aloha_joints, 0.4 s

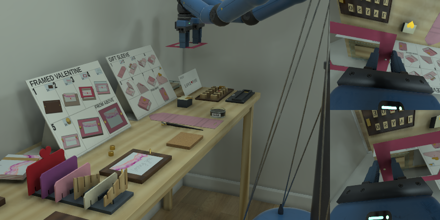R joints 0 55 55 0 -110 -14, 710 -214 1071, 1 0 -100, -24 97 0, 35. L joints -24 58 48 0 -107 37, 667 -45 1071, 0 0 -100, -24 97 0, 35. Torso joints 731. Base. Camera -626 1703 1371, 60 -75 -28, -78 -63 0
[-0.415, 1.020, 0.846, 0.000, -1.866, 0.654, 0.38, -0.005, 0.963, 0.961, 0.001, -1.920, -0.236, 0.38, 0.731, 0.000, 0.000, 0.000]

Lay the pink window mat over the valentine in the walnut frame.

[-0.411, 1.016, 0.857, 0.005, -1.872, 0.652, 0.34, -0.008, 0.962, 0.964, -0.005, -1.921, -0.236, 0.34, 0.731, -0.010, 0.036, 0.012]
